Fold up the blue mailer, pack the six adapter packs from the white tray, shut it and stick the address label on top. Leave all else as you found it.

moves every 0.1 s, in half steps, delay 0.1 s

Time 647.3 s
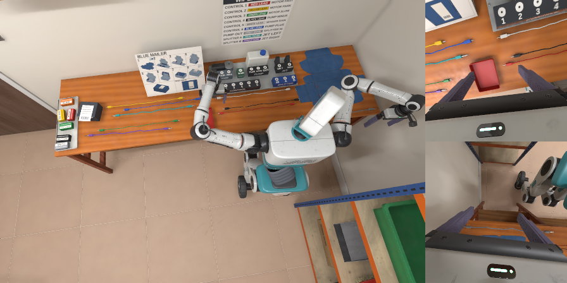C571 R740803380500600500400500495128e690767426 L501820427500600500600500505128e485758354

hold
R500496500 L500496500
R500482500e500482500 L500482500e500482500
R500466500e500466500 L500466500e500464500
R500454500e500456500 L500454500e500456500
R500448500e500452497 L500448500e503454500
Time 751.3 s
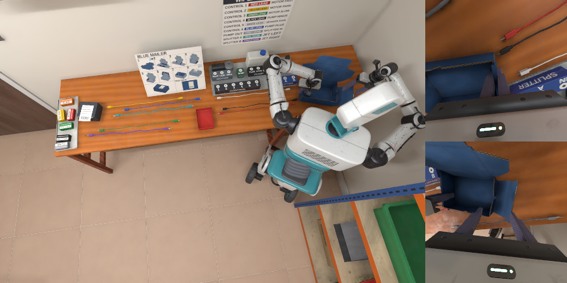C571 R720815444481598511596521480080e761767369 L656848460503598518402500520009e583757451

hold
R559512496508502507470
R618524493514504512500
R645530488516504515500
R632530490515504517500
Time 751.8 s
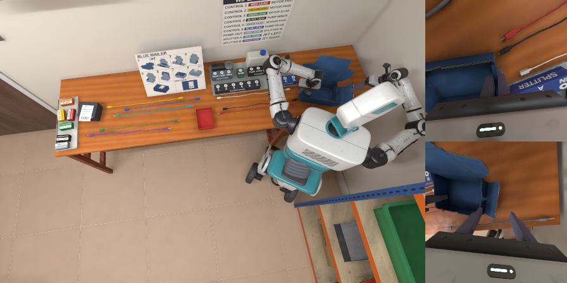C571 R740819442474594520593530481070e769772357 L656848460503598518402499520009e583757451

R575542494510504517500
R516558501506502515500
R488564504503500515500
R482560506503500518500
R458544511506500525500
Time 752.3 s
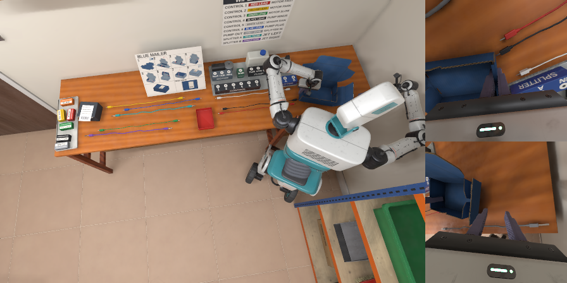C571 R748832441461588525588544482050e772780350 L656848460503598518402500520009e583757451

R429522515506500532500
R426500514505500531500
R436486514506500528500
R438484513506502525500
R435488513504500522500
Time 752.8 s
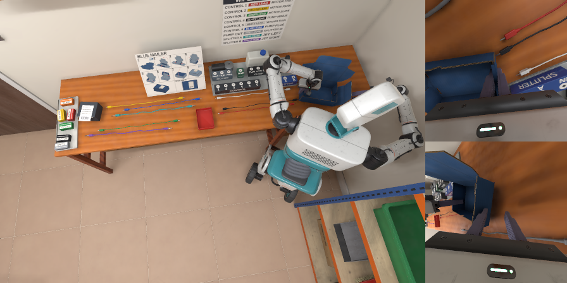C571 R730834445437571531571569485050e770790350 L656848460503598518402499520009e583757451

R436496514503500515500
R441502514
R448504511498500494500
R453506510496498481500e494478526
R460508510492498466500e491462539
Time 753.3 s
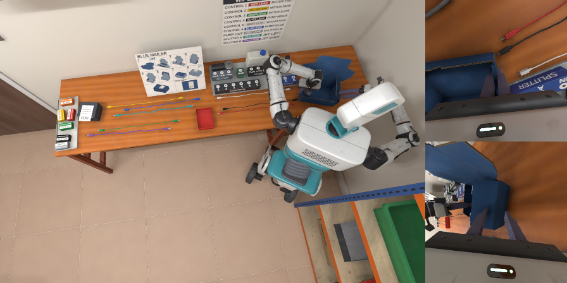C571 R714833449437571531571569485050e768790354 L656848460503598518402499520009e583757451

R468510506490500455500e485452551
R472510506489500448500
R475512506489500444500
R484526505487500442500
R491536504488500447500
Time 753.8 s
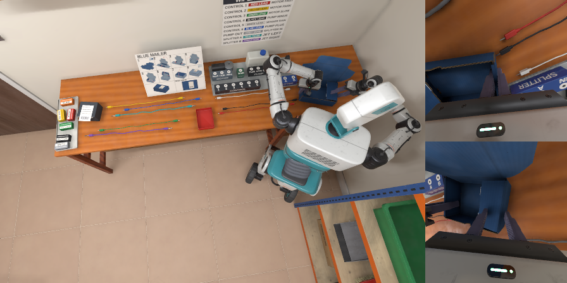C571 R707835450473593524593532481050e763779366 L656848460503598518402499520009e583757451

R497526502494500468500
R501510502
hold
hold
hold
